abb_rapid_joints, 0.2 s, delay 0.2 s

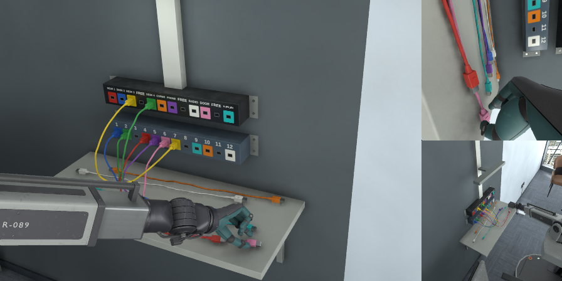R joints 33 67 83 43 -11 -98, 641 -368 24, 26 -63 -73, 96 25 12, 9, tips 16 28 122, 15 67 123, 6 36 86, -9 31 78, -18 32 70. Torso joints 688. Base. Camera -254 -810 820, 76 45 -46, 49 -87 -5
MoveAbsJ [32.8,66.8,82.8,42.8,-10.6,-97.8], vmax, fine, tool0;
g_MoveTo 9.2;
Set_thumb [15.5,27.6,121.8];
Set_index [15.3,67.3,122.9];
Set_middle [6.2,36.3,86.3];
Set_ring [-8.5,31.1,78.0];
Set_little [-18.2,32.3,70.1];
Set_torso [688.2];
Set_base [0.0,0.0,0.0];

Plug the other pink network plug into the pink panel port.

MoveAbsJ [33.7,65.9,82.8,63.4,-11.2,-117.3], vmax, fine, tool0;
g_MoveTo 9.1;
Set_thumb [15.3,27.4,121.8];
Set_index [15.3,67.9,122.8];
Set_middle [5.9,36.0,86.1];
Set_ring [-8.6,30.9,77.4];
Set_little [-17.7,32.8,70.5];
